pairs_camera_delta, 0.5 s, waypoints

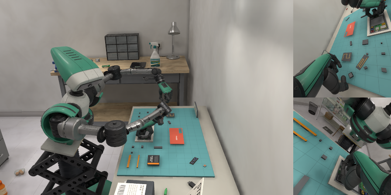R -16 237 1310, -3 91 42, -100 -6 4, 0, tips 17 40 104, 20 50 106, 7 43 69, -10 40 61, -21 40 55. L 124 33 1609, 4 91 40, -57 -31 76, 16, tips 17 -25 107, 17 -69 107, 6 -44 74, -10 -40 66, -21 -39 60. Base. Camera 752, -4 -91 -40

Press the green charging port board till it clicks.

R: position x=+1 y=+2 z=+1 rotation rx=+0.0 ry=+0.0 rz=+0.1 thumb thumb_x=+1 thumb_y=+5 thumb_z=-2 index index_x=+1 index_y=-5 index_z=-2 middle middle_x=+0 middle_y=+0 middle_z=-5 ring ring_x=+0 ring_y=+1 ring_z=-4 little little_x=+0 little_y=+1 little_z=-3 | L: position x=+1 y=+1 z=+0 rotation rx=+0.0 ry=+0.0 rz=+0.1 grip=+1 thumb thumb_x=+0 thumb_y=+0 thumb_z=+0 index index_x=+0 index_y=+0 index_z=+1 middle middle_x=+0 middle_y=+0 middle_z=+0 ring ring_x=+0 ring_y=+0 ring_z=+0 little little_x=+0 little_y=+0 little_z=+0 | base forward=+0 left=+0 turn_left=+0.0
